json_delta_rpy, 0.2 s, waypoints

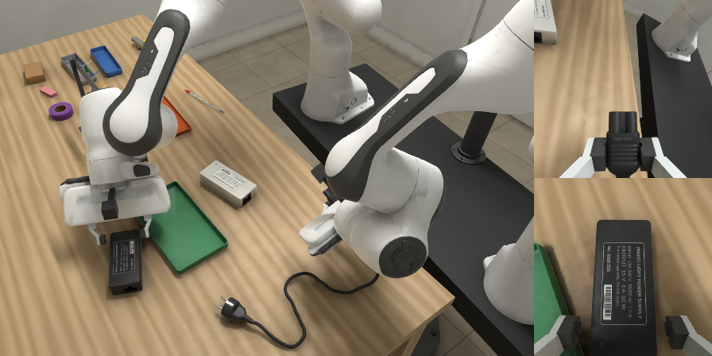R 737 -91 48, 19 61 -77, 96 -30 0, 70. L 346 80 107, -25 -82 -52, -90 -1 45, 25. Camera 767 544 795, -34 -61 -72, -87 49 1

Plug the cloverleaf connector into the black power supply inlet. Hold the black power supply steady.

{"right": {"position": {"x": 1.1, "y": 6.2, "z": -18.0}, "rotation": {"roll": 0.1, "pitch": -0.1, "yaw": -0.1}}, "left": {"position": {"x": 0.1, "y": 0.1, "z": 0.1}, "rotation": {"roll": -0.1, "pitch": 0.0, "yaw": 0.0}, "grip": 0.00}}
